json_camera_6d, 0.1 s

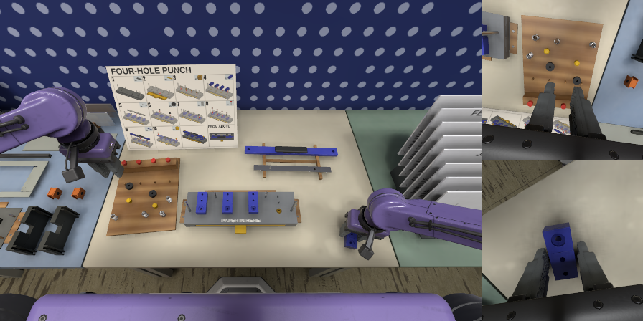R 334 223 689, 0 54 84, -96 -23 15, 40. L -327 26 577, 0 54 84, -100 0 0, 23. Base. Head 0 57. Camera 717, 0 -54 -84
{"right": {"position": [0.334, 0.223, 0.689], "rotation": [-0.280, 0.807, -0.519, -0.960, -0.235, 0.153], "gripper": 0.040}, "left": {"position": [-0.327, 0.026, 0.577], "rotation": [0.004, 0.841, -0.541, -1.000, 0.002, -0.004], "gripper": 0.023}, "base": [0.000, 0.000, 0.000], "head": [-0.002, 0.999]}

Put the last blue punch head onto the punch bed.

{"right": {"position": [0.333, 0.223, 0.689], "rotation": [-0.280, 0.807, -0.520, -0.960, -0.235, 0.152], "gripper": 0.000}, "left": {"position": [-0.327, 0.026, 0.577], "rotation": [0.004, 0.841, -0.541, -1.000, 0.002, -0.004], "gripper": 0.023}, "base": [0.000, 0.000, 0.000], "head": [-0.001, 0.998]}
